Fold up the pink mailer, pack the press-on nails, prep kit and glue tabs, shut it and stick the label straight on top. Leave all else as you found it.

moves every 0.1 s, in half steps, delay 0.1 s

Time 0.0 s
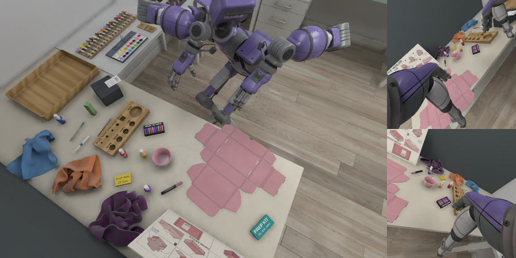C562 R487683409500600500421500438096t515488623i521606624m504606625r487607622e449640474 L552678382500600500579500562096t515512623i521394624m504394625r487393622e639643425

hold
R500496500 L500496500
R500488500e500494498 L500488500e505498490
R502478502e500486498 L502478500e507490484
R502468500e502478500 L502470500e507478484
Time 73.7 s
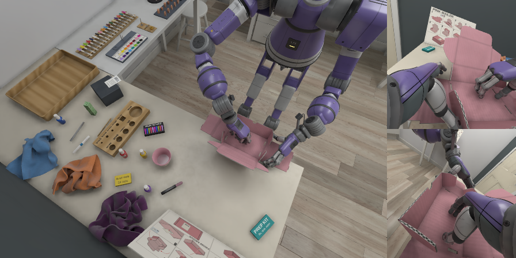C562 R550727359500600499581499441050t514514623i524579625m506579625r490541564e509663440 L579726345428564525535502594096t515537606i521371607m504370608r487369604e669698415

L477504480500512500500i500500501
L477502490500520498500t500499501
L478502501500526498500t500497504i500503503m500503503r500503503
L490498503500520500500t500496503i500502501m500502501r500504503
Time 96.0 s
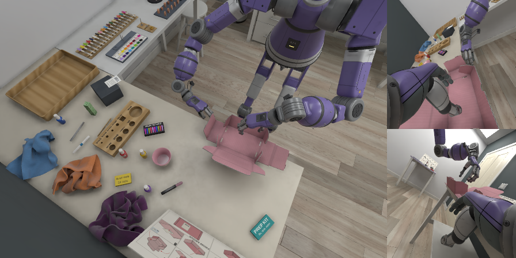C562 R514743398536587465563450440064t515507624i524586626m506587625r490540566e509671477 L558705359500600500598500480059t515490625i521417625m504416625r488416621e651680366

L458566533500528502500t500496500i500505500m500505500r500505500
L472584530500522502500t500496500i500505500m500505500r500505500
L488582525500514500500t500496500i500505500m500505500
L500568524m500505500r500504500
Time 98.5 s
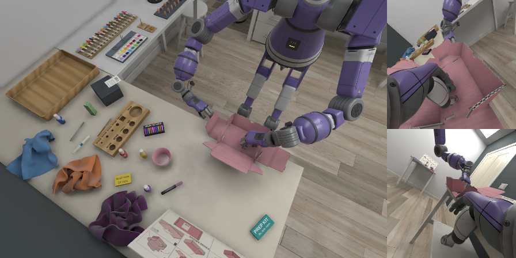C562 R515743398536586465563450440064t515507624i524586626m506587625r490540566e509671477 L564727349499600500590501457013t516467623i521439625m504437625r488436621e651680366

R527494484 Lt498510503i500493502
R523486487 Li500492502
R515476491 Lt498511503m500498501
R509468493t500501500i500499500m500498500 Lt497512502i500492501
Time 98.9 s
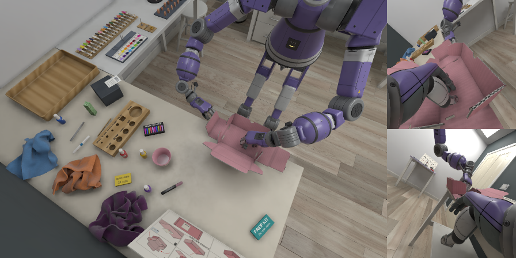C562 R520742395536587465563450440064t515507624i524586626m506587625r490540566e509671478 L564727349499600500590501457015t516467624i521438625m503436626r488436621e651680366

R505464490t501506500i500498500e485478511 L504520500500500498500m501501500
R505464486500498500500t501512500i500495500m500497500r500500498e486478503 Lt497512501
R507466482500496500500t501520498i499490499m500493499r500500497e488484497 Lt497513501m501501499
R507470478500496500500t501519498i499489499m500492499r500500497 Li500497500m500501499
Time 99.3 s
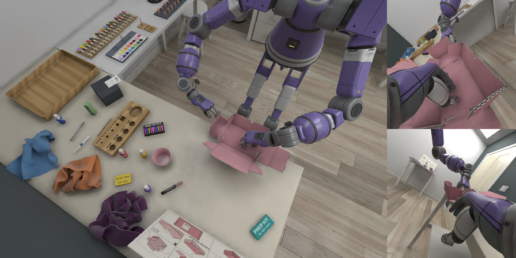C562 R521734394536587466563450440056t515512624i524584626m506582625r490540566e506667481 L563727349499600500590500457018t516468624i521434626m504436626r488436621e650679366

R508472474500494500500t499494500i500501500m500503501r500500502 Li500497501
R508472470500494500500t499489501i501503500m500506501 Lt498506501i500498500
R510478469500494500500m500509502 Lt500494499i500504499m500501500
R512482467500494500500t500497500i500499500m500506501 Lt501486496i500508498m500503499
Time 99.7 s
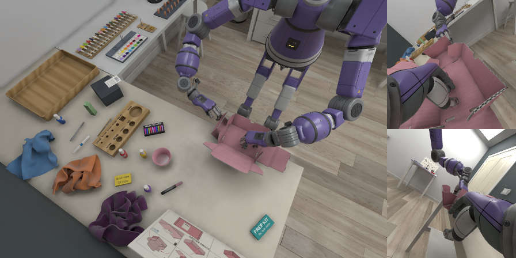C562 R523728389537587467565450443045t515518624i523580625m506576625r490540565e504665478 L563727349499600500590500457021t515472624i521434625m504437625r488436621e651680366

R514484467500494500500 Lt502479493i500513496m500505498
R514484469500494500500t500502500i500498500m499500500 Li500511497
R514486467502494502500t500505500i500499500m500498500 Lt501490497i500505499
R516486467504494504500t501512499i500496500m500494499r500500498 Lt499515505i500491504m500493503
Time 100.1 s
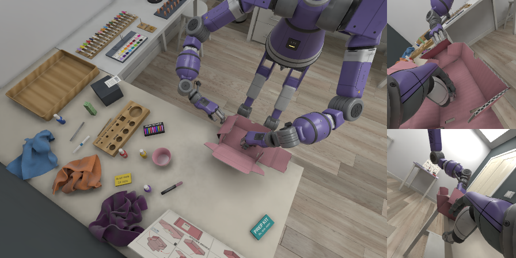C562 R526724382539587468568450446049t515515624i524579625m506579625r490540566e504665472 L563728349500600500590500457000t516455619i521444622m504442622r488436621e651680366

R520486467507494509500t502524495i499489499m500489497r500500497 Lt499515505i500489504m500492504
R522490467509496511500t502527493i499486498m499488497 Li500487505m500492504
R526494470511498515500t502523493i499486497m499489497r500500497e490482471 Lt499512503i500486504m500493503
R528498474513500517500t499484504i501504501m500508503r500500502e488478473 Lt499512503i500486504m499493503
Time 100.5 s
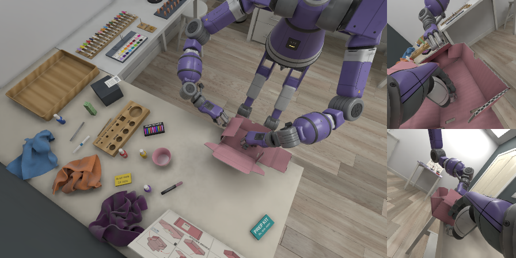C562 R530721375535590474573456447016t516536620i523569624m506566622r490540564e503664466 L564728349499600500590501457006t516462622i521443624m504439624r488436621e651680366

R519500485509500511500t498477506m501514505r500500503 Lt499512503i501485503m499493503
R504500496m501518505 Lt499512503i501485503
R485498511498500498500m501516504 Lt499512502i501486502m500494502
R470500522494500494500m501513502 Li501488502
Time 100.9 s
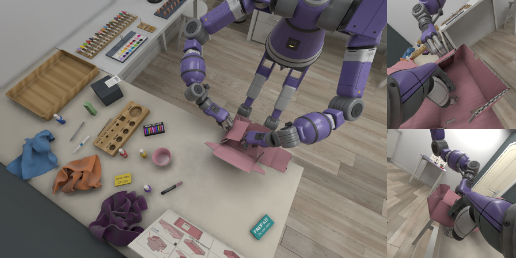C562 R533721373528594480576466445032t515523624i524572625m506569625r490540566e502661462 L564727349499600500590501457016t516468624i521437625m504436626r488436621e651680366

R464506528m500508501 Lt498510502
R460508527
R456490529504500506500m499500500 Li500492501m500497501
R454464531509500511500i500501500m500498499 Lt498508501i500494501
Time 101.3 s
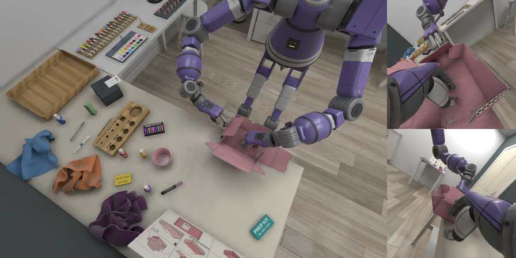C562 R527721378530593478575462446041t515520624i524573625m506581627r490540566e502661467 L564727349499600500590501457022t515470625i521433626m504434626r488436621e651680366

R470442522513500515500m500494499 Lm500499501
R487430509515502519500t500499500m500494499e475442512 Li500497501
R500426498515502519500e478444503 Li500498501m500500501
R504428494513502517500 Lt498506501i500499501m499500500
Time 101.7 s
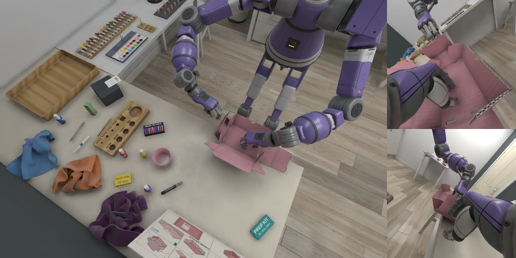C562 R520710383519597485578476442039t515520624i524574625m506576626r490540566e497651472 L563727349499600500590501457023t515471625i521432626m504434626r488436621e651679366

R504454494509502511500 Li500499501m500501500
Li500499500
Lt499504500i500501500m500501499
Lm500501499
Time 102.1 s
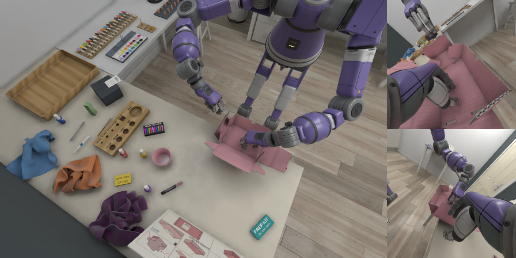C562 R520700383511599492579486440039t515520624i524574625m506575626r490540566e494645471 L563727349499600500590501457023t515472625i521433627m504435626r488436621e651679366

Lt499503500m500501499
Li500502500
Lt499501500i500502499
Li500503499
R500500496 Lt499500501i500504499
Lt499500501
R500500498 Lt499499501i500506499
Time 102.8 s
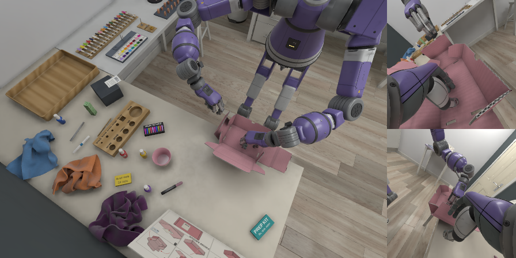C562 R520700383511599491579486440039t515520624i524574625m506575626r490540566e494645471 L563727349499600500590501457023t515473624i521433626m504436625r488436621e651680366

hold
L504510502t499505500i500498499m500497500r500496500
L502494502t499506500i500495500
L504468500t500509500i500493500m500495500r500495500
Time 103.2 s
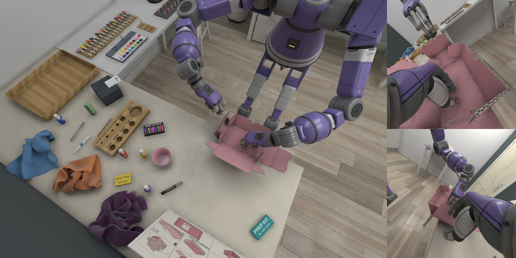C562 R520700383511599491579486440039t515520624i524574625m506575626r490540566e494645471 L564727349500600499590499457018t514470624i521438625m504436625r488435621e651679366

L506440498t501507500i500493501m500495500r500495500
L510434499t501503500m500495500
L512436497502498500500t501504500i500493500m500493500r500494500
R513500491502498502500t500498500i500502500m500501500 L516444495504492498500i500496500m500496500
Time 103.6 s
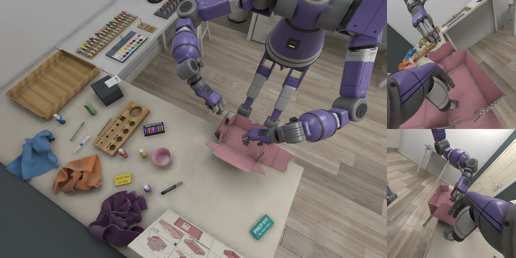C562 R520699382511599491579486440039t515520624i524574625m506575626r490540566e494645471 L565717349500600499590500457034t515479625i521430625m504430625r488429621e653677364

R538496472504498504500 L522462495506486498500t500507500i500492500m500493500r500492500
R555492458504500506500t500497500i500504500m500503500 L528474496508480499500t500503500i500497500m500497500r500497500
R561490454506500506500 L534482494510474499500t500507500i500493500m500493500r500493500
R557490456506500506500t500496500i500503500m500504499 L532486494512472499500t500503500i500497500m500497500r500498500
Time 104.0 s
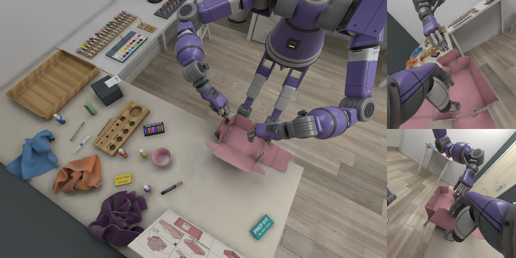C562 R527699377508599494580489440043t515518624i524576625m506576626r490540566e495646465 L570707348501600503594501466046t515484625i521423625m504423625r488422621e658675362

R557490456505500508500i500502500e508498440 L532488494512470499500t500508500i500492500m500493500r500493500
R557492456505500508500t500496500i500503500m500504500e510496437 L532488494512470497500t500503500i500497500m500497500r500497500
R555494460504500506500i500503500e514500441 L534488494510472497500t500507500i500493500m500493500r500492500
R548502465502500504500t500496500i500504500m500503500e515504451 L532490494512470499500t500503500i500498500m500497500r500497500
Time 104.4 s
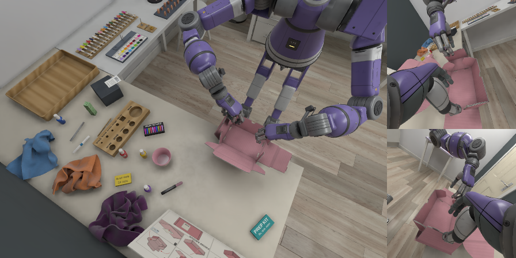C562 R540696367502600498580497440050t515514624i524579625m506580625r490540566e497646451 L578704347500599513599502488059t515490625i521416625m504417625r488416621e666675364

R538510472500500504500m500502500 L530492494514470503500t500508500i500493500m500492500r500492500
R531520480t501496500i500504500m500503500 L528498494514470505500t500504500i500497500m500497500r500497500
R525524484498500502500 L524502494514470507500t500508500i500492500m500492500r500492500e534510526
R525528486496500504500t500496500i500504500m500504500 L524506494516468507500t500504500i500496500m500496500r500496500e534512530
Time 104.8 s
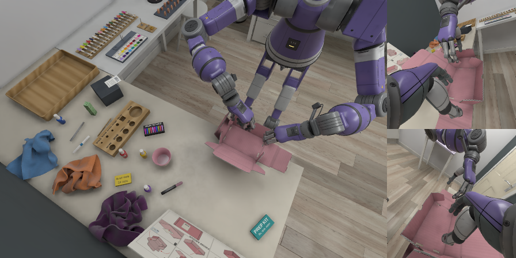C562 R549698361500600499580500440058t515510624i524583625m506583625r490540566e500648442 L584702346494598521599503511071t515496625i521410626m504410625r488409621e675675367

R525530486 L522508493517470509500t500508500i500491500m500491500r500492500e532512530
R523534487496500502500t500496500i500504500m500504500 L520510493517470511500t500504500i500496500m500496500r500496500
R519542487 L518510495515470511500t500508499i500492499m500492500r500492500
R515554491498500502500t500497500m500503500 L518510495515472511500t500505500i500496500m500496500r500495500
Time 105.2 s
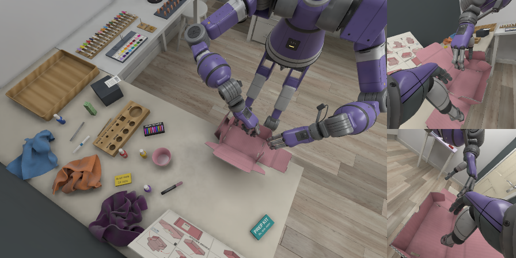C562 R554705358498600497580500440065t515506624i524587625m506587625r490540566e503652438 L589703345481593531593507535087t515504625i521402626m504402625r488402622e682678374

R508566495i500501500 L518512495517472513500t501508498i500492498m500492499r500492500
R504570496t500498500i500502500m500502500 L516514495517470513500t501503500i500497500m500496500r500497500
R504570498 L516514495515472511500t500506497i500494497m500493498r500494498
R502560500 L516514497515472511500t500502500i500499500m501498500r500498500
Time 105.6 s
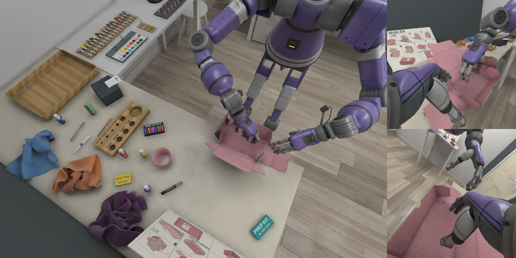C562 R556718356497600496580500440071t515504624i524590625m506590625r490540566e507658437 L592705344465586536582510556096t515511623i521395624m503395625r487394622e688680382

R500536500 L516512497515470513500t500507497i500494497m501494497r500493497
R498522500e504502498 L518512497517470513500t500503499i500496498m500498499r500498499
R500518502 L518514497517472513500t500507496i500492495m500493496r500494496
R500520502 L514518497515472511500t500501499i500498498m500498499r500499499
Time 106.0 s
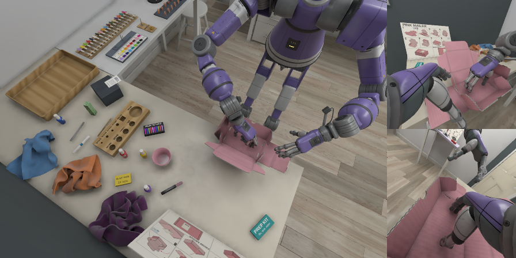C562 R557727356497600495580499440072t515503624i524590625m506590625r490540566e510662437 L595707343449578537566509574096t515517621i521391623m504390623r487389619e692683392

L514520495515470511500t500506497i500493496m500493496r500494496
Ri499502500 L508522497515472511500t500500499i500499500m500499500r500499500
Rt500501501 L502530498513474511500t500505496i500494496m500495496r500494496
Ri499503500 L494536498510480507500t500502498i500497498m500498498r500497498
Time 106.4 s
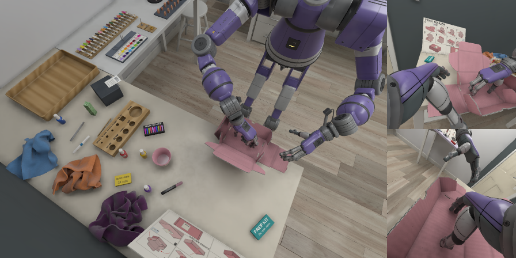C562 R557727356498600495580499440073t515502624i524589625m506590625r490540566e510662436 L598711343434568533548504588096t515521619i521385619m504384620r487384616e693686402

Rt501502501 L484542499504486502500t500508495i500492494m500492494r500492494
L476548500502490500500t498504497i500496497m500496497r500496497
Ri499504500 L476548502500492500500t498509494i500492494m500492494r500492494
Rt501502500 L480538501t500509492i500491492m500491492r500491493
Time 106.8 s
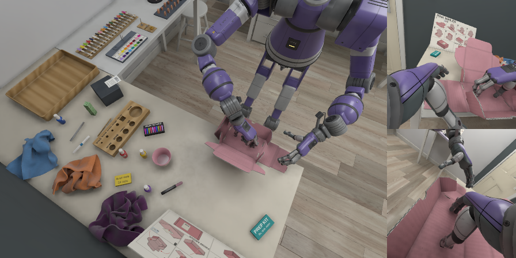C562 R557727356497600495580499440072t515502625i524589625m506591625r490540566e510662436 L595720343428564527537502593096t515527615i521379615m504379616r487378612e688690408

Ri499505500 L490518499m500492493r500492493
hold
Rt501502500 Lt501502498
Ri500505500
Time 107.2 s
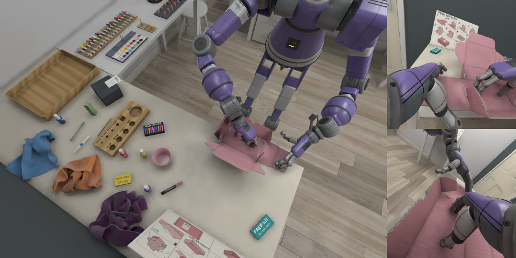C562 R557727356498600495580499441072t515502624i524589625m506591625r490540566e510662436 L592725343428564526535502594096t515536607i522370607m504370608r487369605e685692410

Rt501502500i500506500
hold
L500502496
Rt501502501
hold
Ri499506500
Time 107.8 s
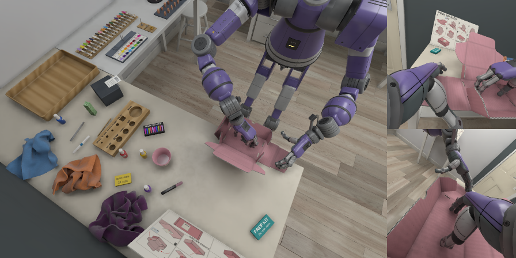C562 R557727356498600495580499440072t515503624i524590626m506591625r490540566e510662437 L592725343428564526535502594096t515537606i522370607m504370608r487369604e685692409

R498520504
Rt500504500i500501500m500498500 L494502500
Rt500510500i500496500m500495500r500500498 L472504506
Rt501517499i500492500m500492499r500500497 L449504515
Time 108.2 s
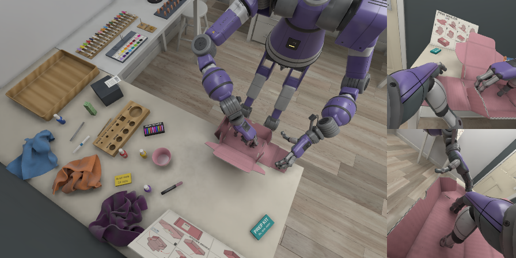C562 R557727356497600495580499440073t515503625i524592626m506590625r490540566e510662436 L592725343428564526535502594096t515537606i522370607m504370608r487369604e684692409

Rt501520499i499490500m500492499 L439506514
Rt501515500i499492500m500497500r500500497 L443506506
Rt501508500i499493500m500502500r500500497 L459506489
Rt501502501i500496501m500505501 L472506476500502500500
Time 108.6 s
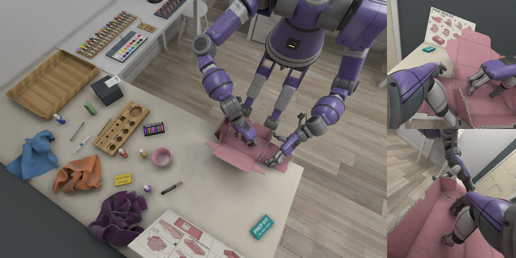C562 R557727356497600495580499440062t515509624i524591625m506582624r490540563e510662436 L580726346428564526535502594096t515537606i522370607m504370608r487369604e675696410

Rt500499500i500498500m500505500r500500497 L478506472500506500500
Rt500498500i500499500r500501498 L476504476500510500500t500499501i500500501m500500501
Rt500497500m500502500r500501499 L473504486500520500500e485494453
Rt500497500i500501500m500502500r500501501 L474502498500528500500t500497503i500503503m500503503r500503503
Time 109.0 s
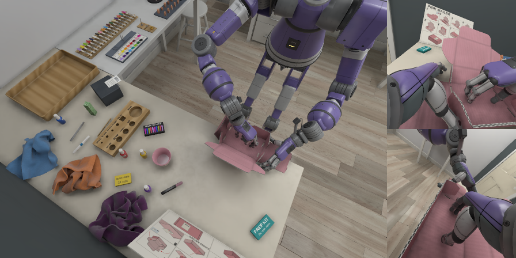C562 R557727356497600495580499440064t515509624i523589625m506588625r490541559e510662436 L575727341429564529540502592096t515537606i522370607m504370608r487369604e671696403

Rt500496500r500500502 L488498503500520500500t500496503i499503502m500502501r500504503
Rr500499503 L502496506498508500500t501493505i499505503m500503501r500507506
Rr500499503 L507494509t501495503i501503501m500501499
L509494509500502500500t501496503i502503502m500501500
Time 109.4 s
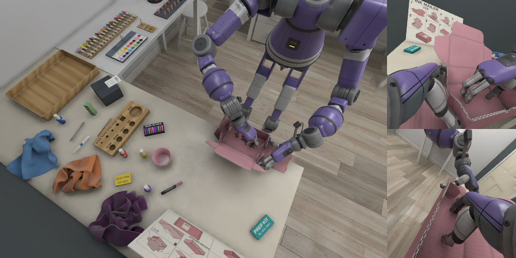C562 R557727355497600495580499440065t515509624i523588625m506589625r490541561e510662436 L573726342434564539553502585096t514535608i520372608m504372610r487373608e670694396

Rt500496500r500500502 L510494507
L510494505500502500500t501500501i500502502
Rm500501500 L506496504t500499501i500503502m500501501r500501501
Rt500495500 Lt500496503i500503502m500502502
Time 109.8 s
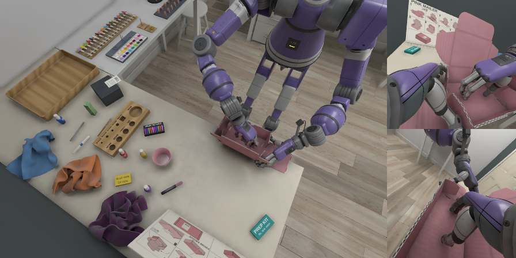C562 R557727355497600495580499440065t515509624i523589625m506589625r490541564e510662436 L575725343435565540554503584096t515531610i521374610m504373610r487376611e673693397

L500500500t500494503i500504502r500502501
Rr500500501 Lt501494504i500504503m500502502
L498502500t501494503i500505503m500502501r500501501
L496502502500498500500t501495503i500505503m500502501
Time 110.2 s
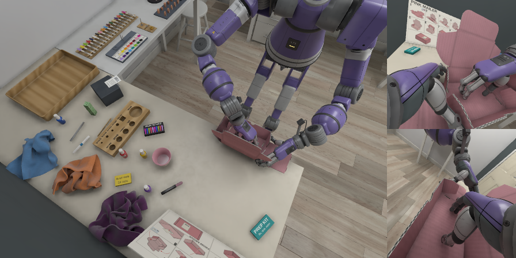C562 R557727355497600495580499440065t515509624i523588625m506590625r490541564e510662436 L575724344435564540554503584096t514528613i521376611m504375612r487378612e673693397

L494502504500494500500t500494504i500506503m500502501r500501501
L492502503m500502501
L492504503t502494504
L494504504500498500500t503493504i500504503m500502501r500501501
